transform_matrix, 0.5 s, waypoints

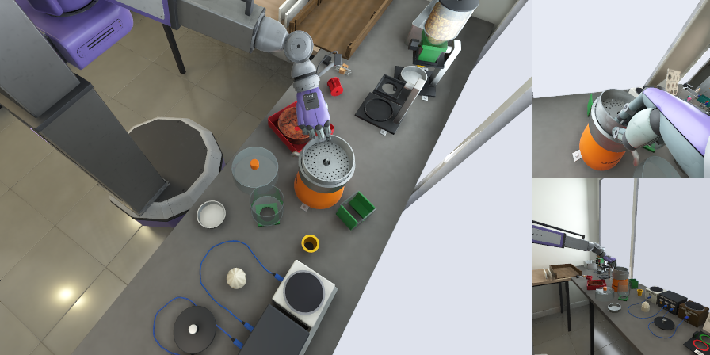R 153 -747 186, 5 -31 -95, -78 -61 16, 0, tips 15 40 122, 24 55 121, 7 53 123, -8 29 64, -16 31 56. Base. Camera -296 -878 849, 35 26 -90, 56 -83 -2
matrix: 0.624 -0.780 0.046 0.153 -0.734 -0.606 -0.306 -0.747 0.267 0.158 -0.951 0.186; gripper: 0.000; thumb: 0.015 0.040 0.122; index: 0.024 0.055 0.121; middle: 0.007 0.053 0.123; ring: -0.008 0.029 0.064; little: -0.016 0.031 0.056
base: 0.000 0.000 0.000

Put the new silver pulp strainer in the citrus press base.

matrix: 0.639 -0.769 -0.007 0.154 -0.723 -0.597 -0.348 -0.746 0.263 0.227 -0.938 0.171; thumb: 0.021 0.064 0.111; index: 0.022 0.046 0.118; middle: 0.005 0.039 0.116; ring: -0.008 0.029 0.062; little: -0.016 0.031 0.057
